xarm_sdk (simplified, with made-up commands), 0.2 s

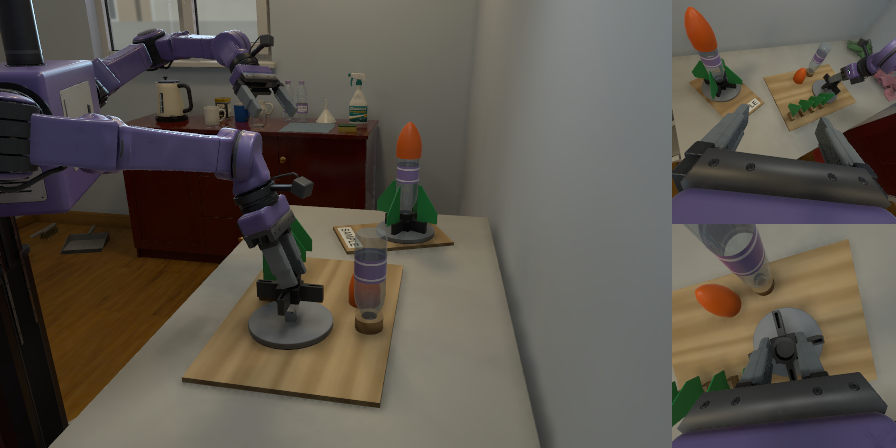R 505 -344 107, 35 -17 -92, -43 -90 1, 35. L 516 81 310, 41 -68 -61, -81 -58 10, 94. Base. Camera 437 -1103 486, 17 92 -36, 98 -18 0
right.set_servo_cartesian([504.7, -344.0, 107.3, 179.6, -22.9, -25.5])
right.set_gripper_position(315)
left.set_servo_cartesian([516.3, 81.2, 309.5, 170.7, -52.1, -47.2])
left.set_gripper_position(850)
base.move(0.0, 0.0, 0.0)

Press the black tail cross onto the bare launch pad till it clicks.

right.set_servo_cartesian([504.6, -343.9, 98.9, 179.9, -22.8, -26.1])
right.set_gripper_position(225)
left.set_servo_cartesian([516.1, 81.4, 309.6, 170.7, -52.1, -47.2])
